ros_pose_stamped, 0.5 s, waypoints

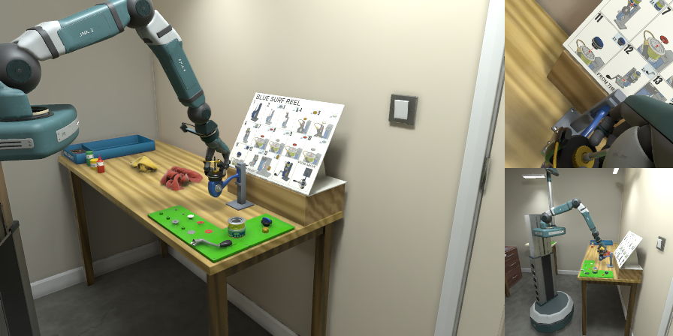R 536 331 953, -16 -10 -98, 82 54 -19, 16, tips 17 25 106, 17 69 108, 6 43 74. Base. Camera 419 -990 1391, 17 94 -30, 98 -18 0
pose: {position: {x: 0.5360, y: 0.3313, z: 0.9525}, orientation: {x: -0.472, y: -0.877, z: 0.083, w: 0.044}}
gripper: {position: 0.0164}
thumb: {thumb_x: 0.0166, thumb_y: 0.0246, thumb_z: 0.1060}
index: {index_x: 0.0172, index_y: 0.0687, index_z: 0.1079}
middle: {middle_x: 0.0062, middle_y: 0.0434, middle_z: 0.0743}
base: {forward: 0.0000, left: 0.0000, turn_left: 0.000}

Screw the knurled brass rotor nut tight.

pose: {position: {x: 0.5357, y: 0.3315, z: 0.9527}, orientation: {x: -0.472, y: -0.877, z: 0.084, w: 0.043}}
gripper: {position: 0.0094}
thumb: {thumb_x: 0.0176, thumb_y: 0.0286, thumb_z: 0.1070}
index: {index_x: 0.0182, index_y: 0.0637, index_z: 0.1079}
middle: {middle_x: 0.0062, middle_y: 0.0434, middle_z: 0.0749}
base: {forward: -0.0001, left: 0.0000, turn_left: 0.000}
